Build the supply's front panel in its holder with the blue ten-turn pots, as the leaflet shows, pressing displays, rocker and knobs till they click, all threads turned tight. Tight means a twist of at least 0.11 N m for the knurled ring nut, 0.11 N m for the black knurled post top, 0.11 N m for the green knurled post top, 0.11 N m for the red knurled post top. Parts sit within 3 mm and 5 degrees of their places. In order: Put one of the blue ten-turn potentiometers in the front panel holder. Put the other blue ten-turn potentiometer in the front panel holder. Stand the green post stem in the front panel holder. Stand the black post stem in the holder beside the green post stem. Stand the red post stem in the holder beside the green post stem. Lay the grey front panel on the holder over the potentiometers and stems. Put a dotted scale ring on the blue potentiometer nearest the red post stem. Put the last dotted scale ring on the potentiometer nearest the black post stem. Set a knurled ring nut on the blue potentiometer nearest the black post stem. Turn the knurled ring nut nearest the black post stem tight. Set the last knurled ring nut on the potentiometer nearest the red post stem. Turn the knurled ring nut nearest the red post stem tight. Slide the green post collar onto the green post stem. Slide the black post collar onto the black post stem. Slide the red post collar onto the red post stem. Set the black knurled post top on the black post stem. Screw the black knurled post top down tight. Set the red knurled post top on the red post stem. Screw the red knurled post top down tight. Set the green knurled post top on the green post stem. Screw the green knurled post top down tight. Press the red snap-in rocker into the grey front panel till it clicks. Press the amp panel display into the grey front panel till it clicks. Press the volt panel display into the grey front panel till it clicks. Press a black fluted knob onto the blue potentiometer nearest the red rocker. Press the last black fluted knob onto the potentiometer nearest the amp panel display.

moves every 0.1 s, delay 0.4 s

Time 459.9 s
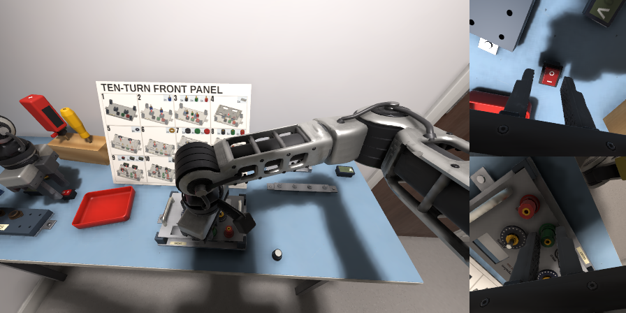C545 R487604293500600500499500400021e557543308 L378608321500600500480500598033e374529253 E500546

R500500500500441500500
R500500500500441500500
R500500500500440500500
R500500500500440500500
R500500500500440500500
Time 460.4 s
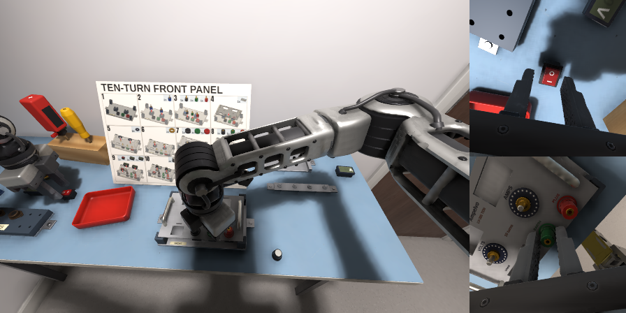C545 R487604293500600500584500446021e557538308 L378608321500600500480500598033e374529253 E500546

R500500500500440500500
R500500500500440500500
R500500500500440500500
R500500500500440500500
R500500500500444500500
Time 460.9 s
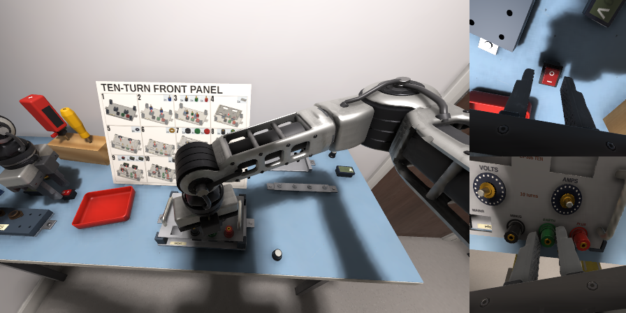C545 R487604293500600500579500561021e556535309 L378608321500600500480500598033e374529253 E500546

R500500500500465500500
R500500500500487500500
hold
hold
R500500500500501500486
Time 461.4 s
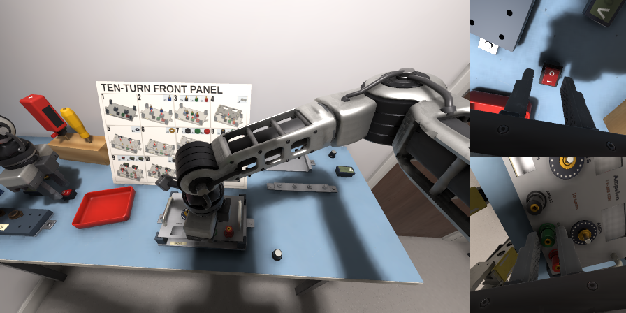C545 R487604293500600499494501600021e556533309 L378608321500600500480500598033e374529253 E500546

hold
hold
hold
hold
hold
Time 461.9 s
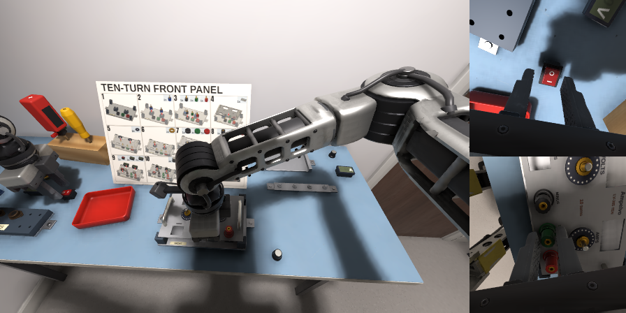C545 R487604293500600499492500600021e556533309 L378608321500600500480500598033e374529253 E500546

hold
hold
R500500500500503500500
R500500500500521500500
R500500500500541500500
R500500500500551500500
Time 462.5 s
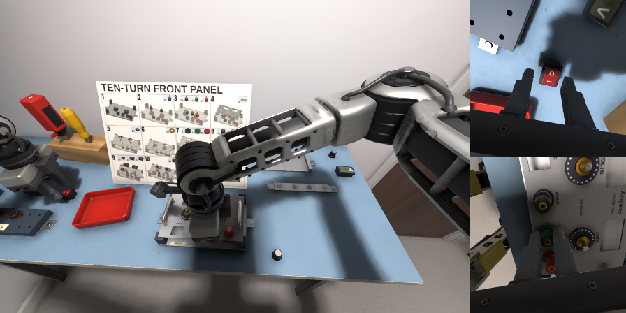C545 R487604293500600499492501600014e556533309 L378608321500600500480500598033e374529253 E500546

R500500500500552500500
R500499500500552500500
R500499500500552500500
R500499500500552500500
R500499500499552500500
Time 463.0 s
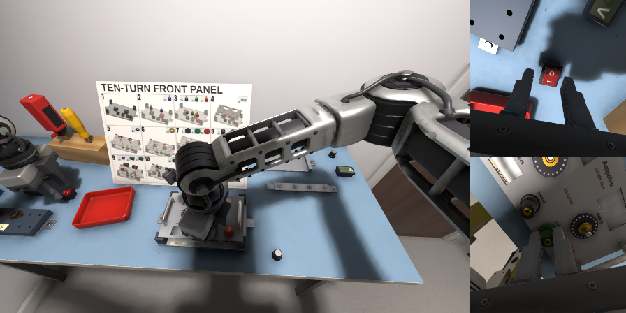C545 R487604293500600500559500581014e556534309 L378608321500600500480500598033e374529253 E500546

R500499500499552500500
R500499500500552500500
R500499500500552500500
R500499500500552500500
R500499500500552500500
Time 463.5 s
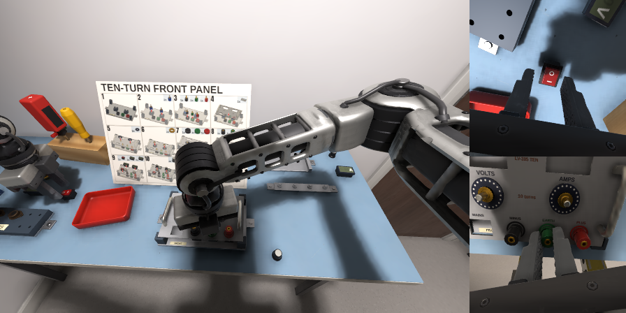C545 R487604293500600500600500497014e557537308 L378608321500600500480500598033e374529253 E500546

R500499500500552500500
R500499500500552500500
R500500500500552500500
R500500500500552500500
R500500500500550500500
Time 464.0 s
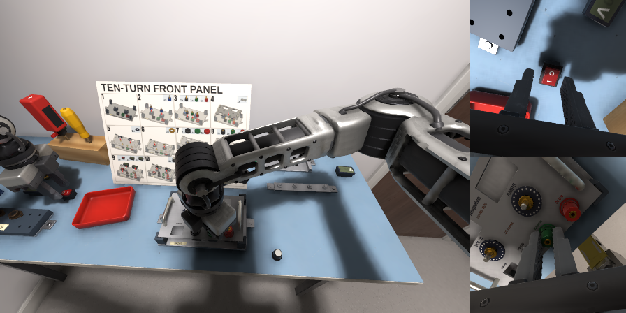C545 R487604293500600500562500421014e557541308 L378608321500600500480500598033e374529253 E500546

R500500500500496500500
hold
hold
hold
hold
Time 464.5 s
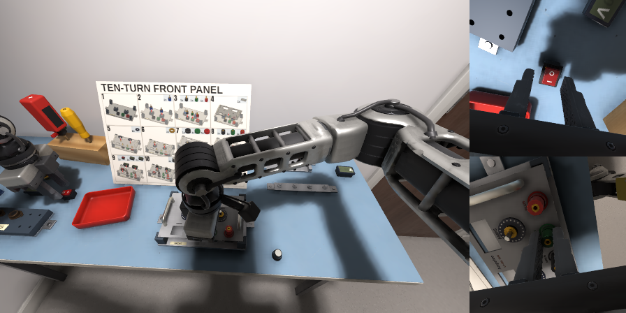C545 R487604293500600500492500400014e557544308 L378608321500600500480500598033e374529253 E500546

R500500500500520500500
R500500500500541500500
R500500500500550500500
R500500500500551500500
R500500500500551500500
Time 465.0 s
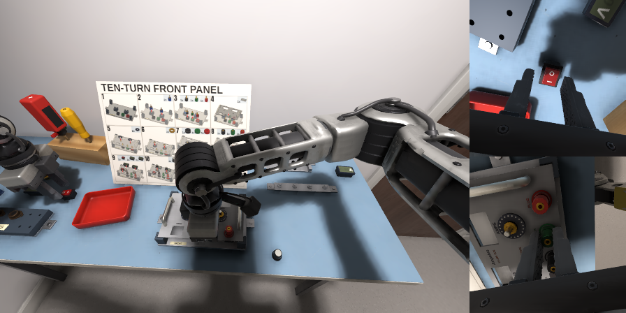C545 R487604293500600500482500402014e557543308 L378608321500600500480500598033e374529253 E500546

R500499500500551500500
R500500500500551500500
R500500500501551500500
R500500500500551500500
R500500500500551500500
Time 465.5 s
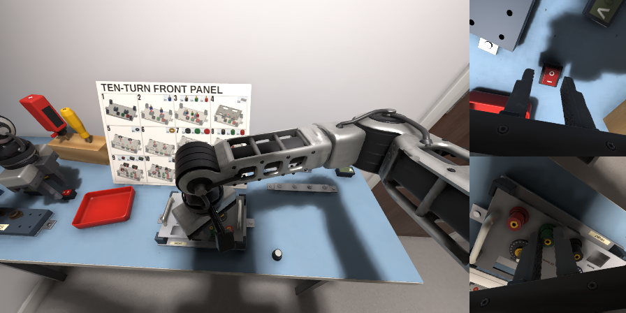C545 R487604293500600500415500448015e558548307 L378608321500600500480500598033e374529253 E500546

R500500500500551500500
R500500500500547500500
R500500500500529500500
R500500500500511500500
hold
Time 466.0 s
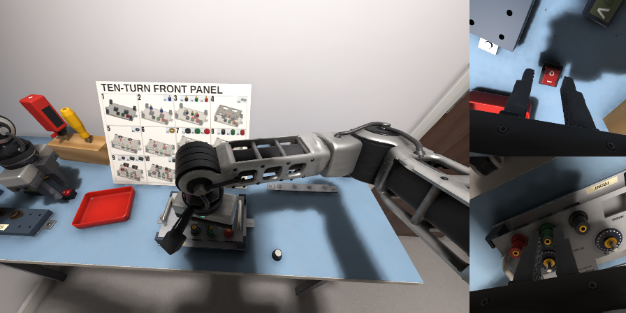C545 R487604293500600500408500539015e558554305 L378608321500600500480500598033e374529253 E500546

R500500500500501500500
hold
R500500500500501500510
R500500500500501500506
hold
hold
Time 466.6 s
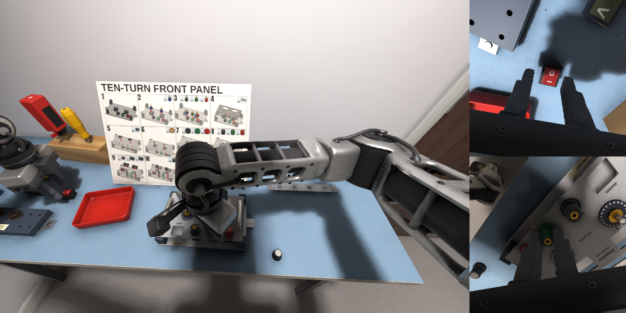C545 R487604293500600500421500561015e558555304 L378608321500600500480500598033e374529253 E500546

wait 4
R502485500 L500506502500502500500
R509471500 L500512503500503500500
R530472501e529476505 L500510503
R552480502e553474500 L500503501500501500466
R564486502
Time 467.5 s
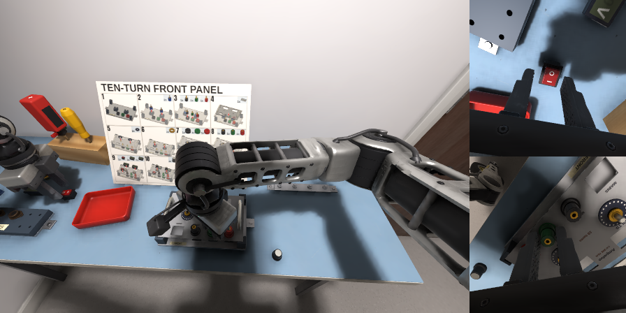C545 R487603293500600500421500562021e558554305 L378608321500600500480500598033e374529253 E500546

R566490502500500500504
R566491502
R567491502
R567491502
R567491502499499499503
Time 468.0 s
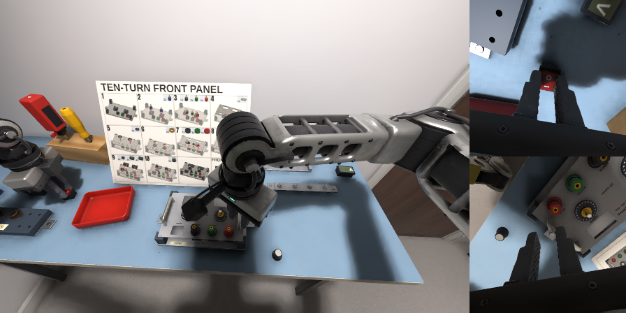C545 R513590294499600501421499562024e585544302 L378611322500600500483500599017e374529255 E500546

R567491502
R567492502
R566492502
R562494502
R546503501
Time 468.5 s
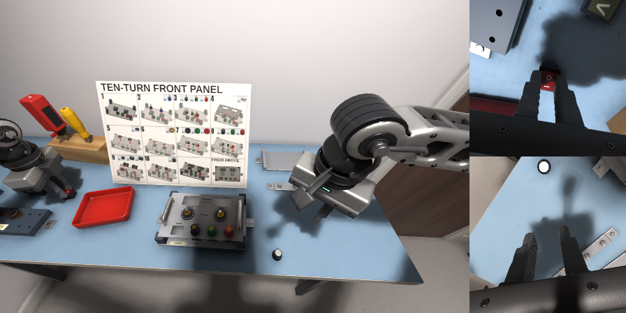C545 R549585296500600500421500561028e618538276 L378611322500600500483500599017e374529255 E500546

R528512501500500499503
R513511501
hold
R501500500
R500500500
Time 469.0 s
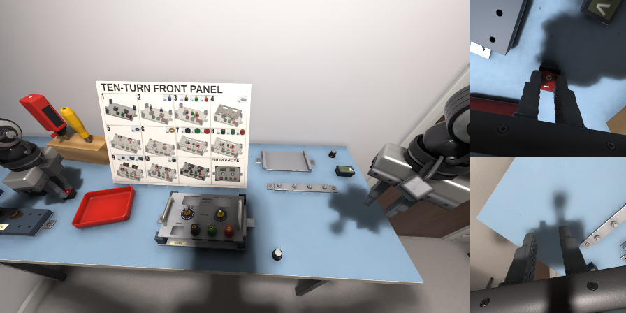C545 R576584297500600500421500561028e630532249 L378611322500600500483500599017e374529255 E500546

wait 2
R502497510500496500503 L500487500500505500500
R505496521500490500509 L501473499500512500500
R508503535500486500500 L505463498500524500500
R510512546500484500507e493506528 L510460497500535500500
R511518551500484500500e489507533 L516462495499540500500
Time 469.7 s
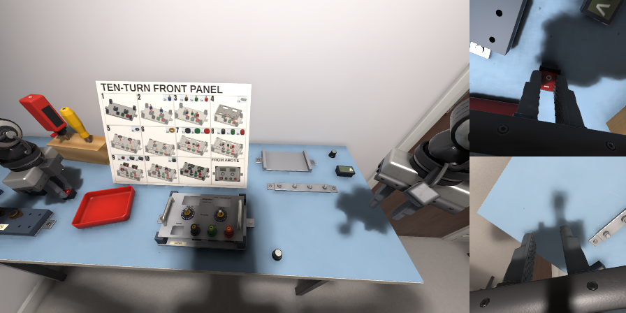C545 R578586298500600500420500560032e630533249 L378611322500600500484500599017e374529254 E500546

R512520552500484500507 L523468492499541500500
R512522551500484500500 L531476490500541500500
R512524551501484500506 L537483488500542500500
R511526549501484500500 L544490486499542500500
R510526544501485500500 L549495484499541500500
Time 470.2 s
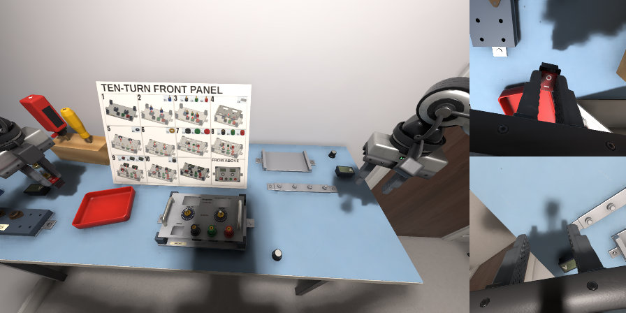C545 R582591320500600499407500537054e625537264 L383591320500600500539500592017e373527248 E500546

R508524532501488499500 L553498483500541499500e503494508
R505520519501491499500 L554499482500541499500
R502512508501495500500 L555500482500541499500
R501504502501498500503 L555501482499541500500
L555500482499541500500
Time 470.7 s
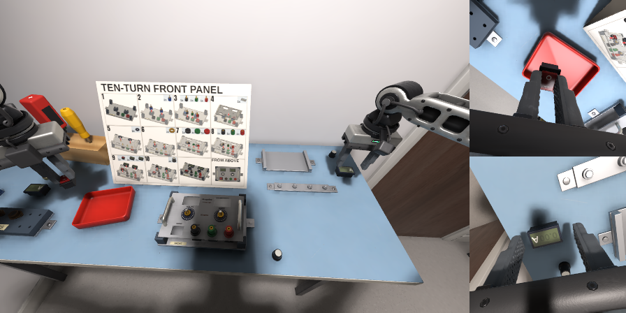C545 R588605346500600499400500507060e614543280 L409584312499600500595501530017e373525249 E500546

L554500482500541499500e517486534
L553502483500541499500e520486537
L551504484500541499500
L546509485499541500500
L540515487499541500500
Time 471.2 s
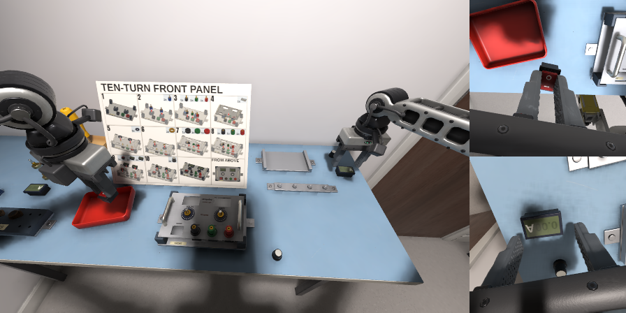C545 R589608348500600500400500502063e613544281 L439584302499600500589501454017e378520264 E500546

L533522490500540499500e527504531
L525528493500538499500
L514528496500531499500
L506523498500522499500
L501513499500511500500
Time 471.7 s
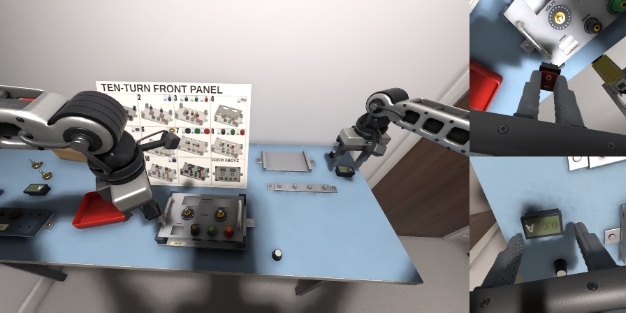C545 R589608349500600500400500502063e613544281 L460589295499600500538500407017e393518284 E500546

hold
hold
L500500501
hold
L501501500
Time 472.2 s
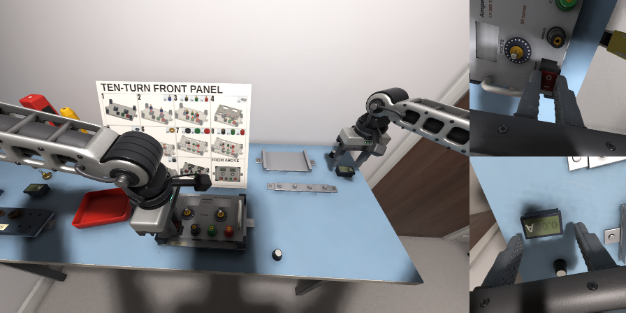C545 R589608349500600500400500502063e613544281 L466600293500600500496500400017e397523289 E500546

L501502500500501500500
L501504500
L500505500
L500505500
L500505500
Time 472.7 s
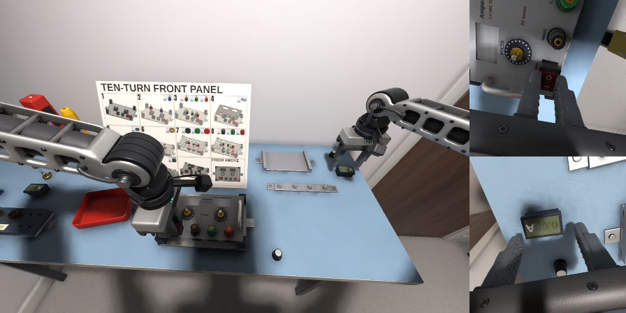C545 R589608349500600500400500502063e613544281 L466601294500600500496500400017e398523290 E500546

L500505500
L500505500
L500505500
L500505500
L500505500
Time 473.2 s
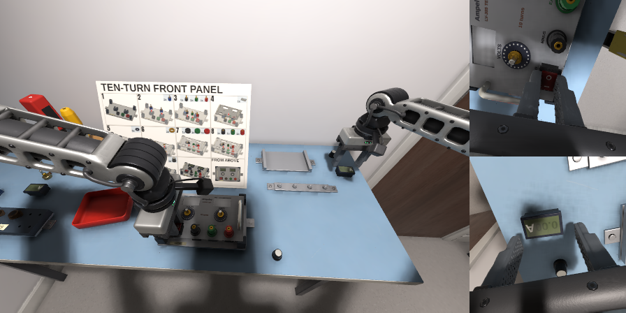C545 R589608349500600500400500502063e613544281 L466604294500600500496500400017e398524290 E500546

L500505500
L500500500
hold
hold
hold
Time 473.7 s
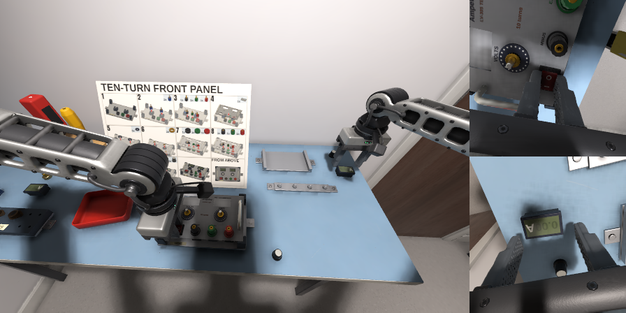C545 R589608349500600500400500502063e613544281 L466606294500600500496500400017e398526291 E500546

hold
hold
L500502500
L500504500
L500506500
L500508500
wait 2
L500504500
L500501500
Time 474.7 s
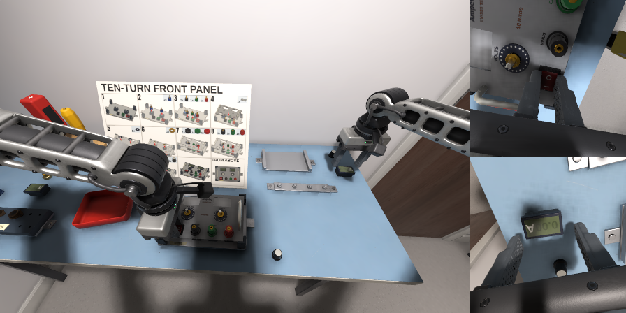C545 R589608349500600500400500502063e613544281 L466606294500600500496500400017e398526291 E500546

L500500500
hold
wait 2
R502503496500504500500 L500500500500500500510
R503506493500507500500 L500500500500500500506
R503508494500505500500
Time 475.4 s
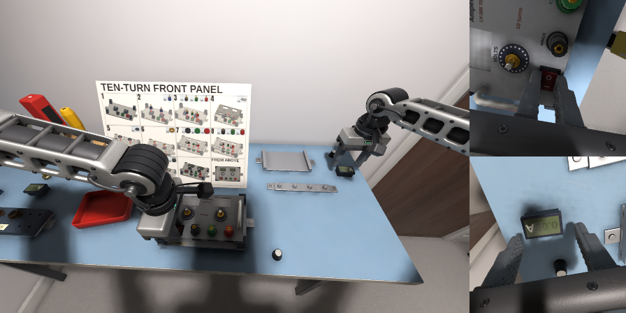C545 R589608349500600500400500502063e613544281 L466606294500600500496500400017e398526291 E500546

R501509497500502500500 L500498500
R501507499500501500500 L499488500
R500503500500501500460 L498475500
R500500500500500500460 L492461501
R500499500500500500460 L483454501
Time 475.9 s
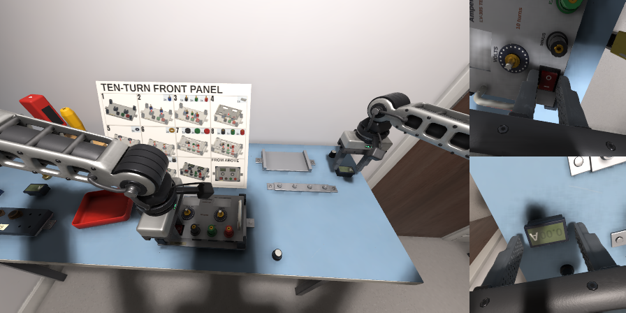C545 R590612346500600500400500509063e614545279 L466605294500600500496500400023e398526291 E500546

R500499500500500500490 L468460501
R500499500500500500490 L455471502499500500505e461494451
R500500500500500500490 L446484502e461505443
R500500500 L443495502e467516442
L443502502e473520443
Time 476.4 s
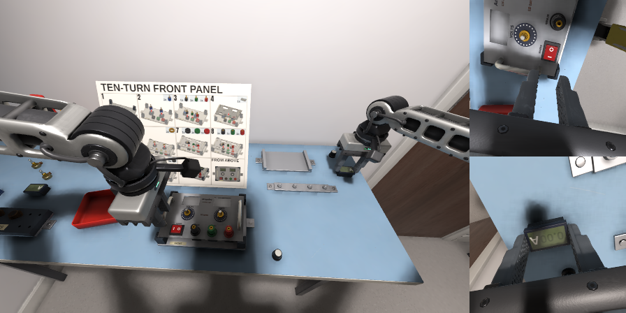C545 R590612346500600500400500510048e614545279 L456585294500600500496500400023e389518280 E500546

L446507502
L460512501
L475514501500500501503
L488510501
hold
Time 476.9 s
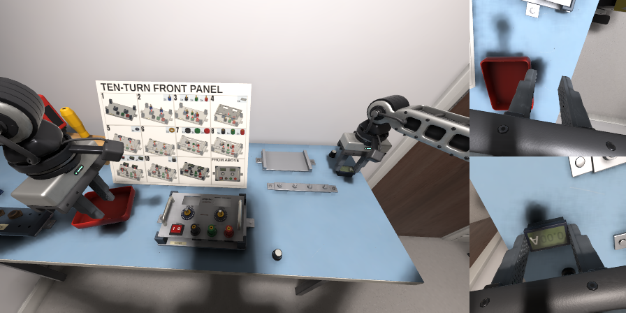C545 R590612346500600500401500510048e614545279 L429583295501600500496500400028e373525249 E500546

hold
hold
hold
hold
R499485500 L490496505500490500500
R497467499 L477493510500480500507
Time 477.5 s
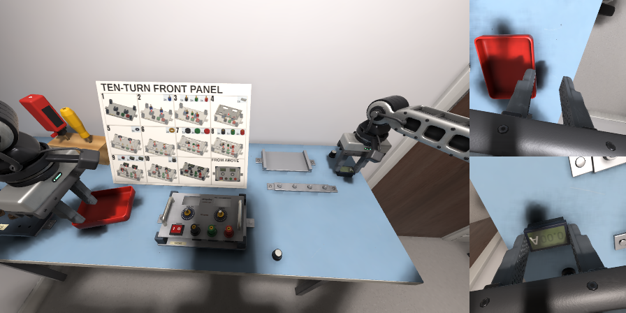C545 R590612346500600500400500510048e614545279 L423587295500600500496500400031e372528244 E500546

R489452496500499499500 L461499516500472499500
R478447493 L449508521500467500508
R462456488 L444514524500465500500
R449469484499499500500 L443516525500466500506
R441484480 L442517525500466501500
R437494479500499501500 L442518525500467501505
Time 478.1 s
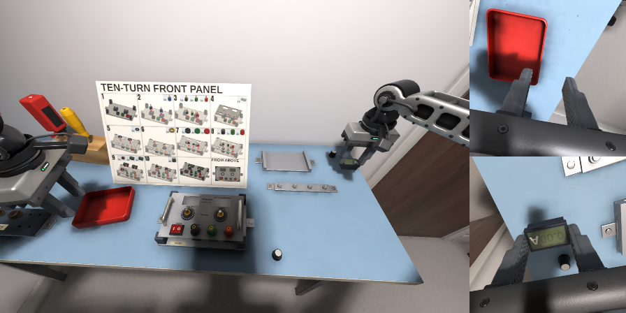C545 R585593345501600501400501509048e616539279 L407587302501600500534500406043e371530239 E500546

R436500479 L443518525500467501500
R436501480e474502525 L444518524500466501505e505495524
R437501480499499500500e469501527 L444520524501466501500e506495530
R437500479 L447521523501467501500
R437500479 L461522517500472501500
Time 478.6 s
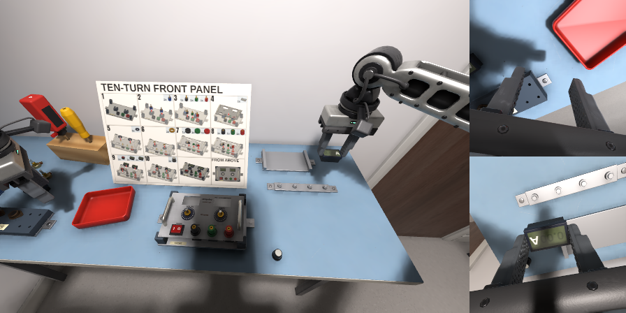C545 R554585334500600501400500508048e608539287 L376596315501600499583499445054e372529244 E500546

R437501479500499501500 L476520512501480501500
R437503479 L489512506501489501500
R438508480500499500500 L497504502500496501503
R444520482500499500500
R452531484
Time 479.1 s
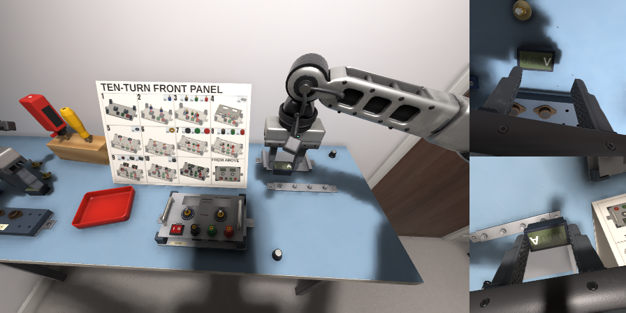C545 R523585323501600500400501507048e588540301 L354606324501600499600499493059e376530260 E500546

R470534490500499501500
R487530496
R498518499
R500507500
hold
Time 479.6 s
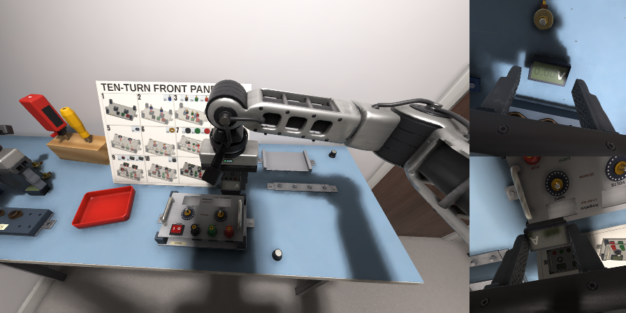C545 R494595313501600500400501505048e564547307 L352608325500600500600500500062e376530261 E500546

hold
hold
R501500501
R500502502
R500504501
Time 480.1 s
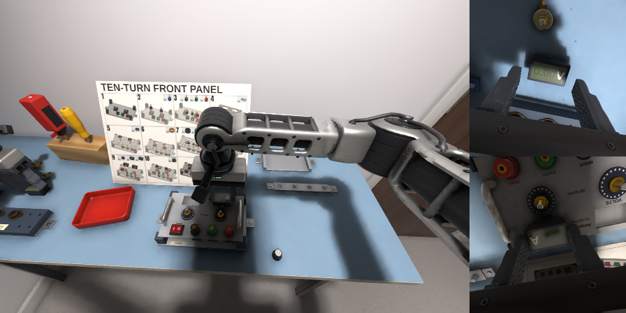C545 R492601313500600500400500504048e564549306 L352608325500600500600500500062e376530261 E500546

R500505500500499500500
R500505500
R500507500
R501508500
R501506500
R501505500
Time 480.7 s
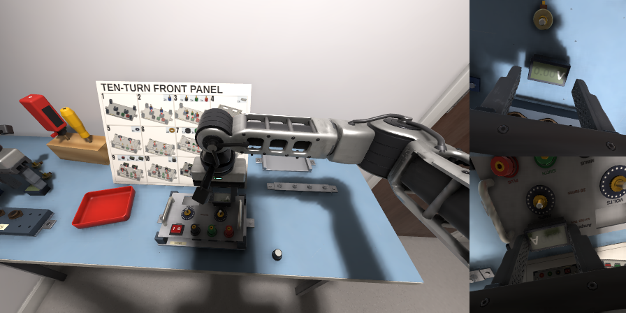C545 R492603313500600500400500504048e564550306 L352608325500600500600500500062e376530261 E500546

R501505500
R501504500
R500500500
hold
hold
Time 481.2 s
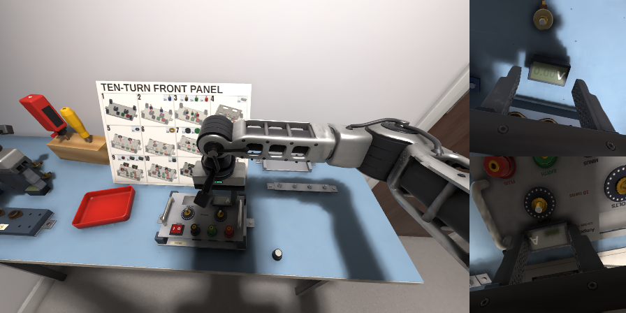C545 R492606313500600500400500503048e564551306 L352608325500600500600500500062e376530261 E500546

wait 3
R501503500e501497498 Le501495502
R501505500
R501508500
R501510500
hold
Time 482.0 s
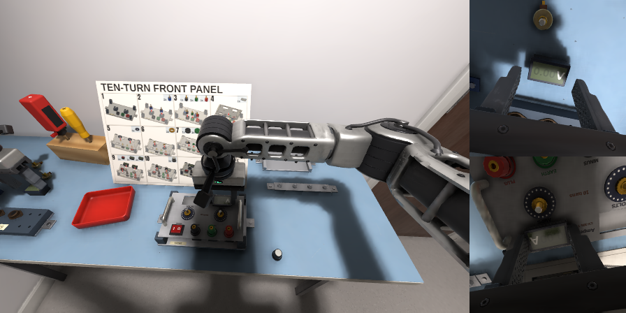C545 R492608313500600500400500503048e564553305 L352610325500600500600500500062e376531261 E500546

hold
R501505500
R501502500
R501501500
hold
hold
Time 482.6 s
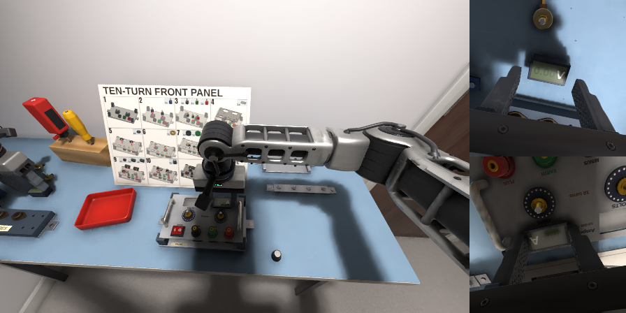C545 R492608313500600500400500503048e563553305 L352610325500600500600500500062e377531262 E500546

R501501500500500500510 L500507502
R501501500500500500506 L500513504
L501510503
R499497500 L500504500501500500460
R500486499 L500500500501500500460
R502472499 L500500500500500500460
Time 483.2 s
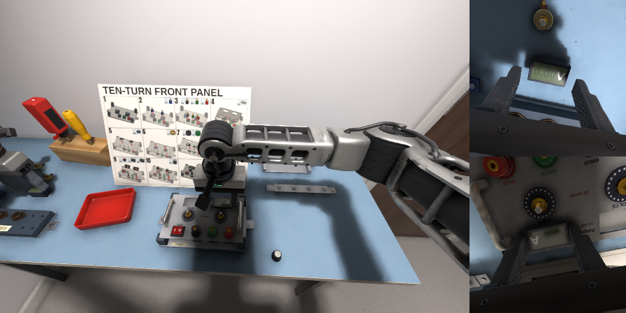C545 R492609313500600500400500503058e564553305 L352612325500600500600500500062e377532263 E500546

R510459498 L500500500500500500490
R521453496 L500500500500500500490
R536460493 L500500500500500500490
R548472491499500499476
R556484489
